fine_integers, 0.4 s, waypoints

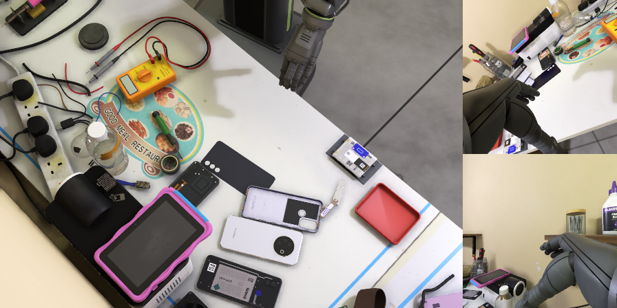R 479 -156 360, 35 78 -51, 84 -3 54, 81, tips 13 -10 103, 18 89 104, 3 90 105, -11 90 102, -24 88 86. L 311 338 131, 0 0 -100, -100 0 0, 81, tips 13 10 103, 18 -89 104, 3 -90 105, -11 -90 102, -24 -88 86. Base. Camera 987 634 1380, -32 -23 -92, -52 85 -3
47900,-15568,35987,-15598,-20129,-14059,8060,1259,-1043,10327,1772,8904,10425,333,8966,10526,-1053,8998,10215,-2366,8790,8573,31056,33766,13119,22222,-22193,7,8060,1265,1035,10330,1774,-8903,10426,334,-8953,10525,-1055,-9012,10210,-2366,-8792,8571,0,0,0

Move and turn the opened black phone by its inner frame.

47608,-15578,41758,-15822,-19717,-13836,8060,1252,-1034,10330,1776,8898,10428,330,8961,10529,-1056,8989,10218,-2367,8783,8577,31013,33774,19157,22231,-22198,28,8060,1265,1035,10330,1774,-8904,10425,334,-8953,10525,-1055,-9012,10210,-2365,-8792,8571,0,0,0
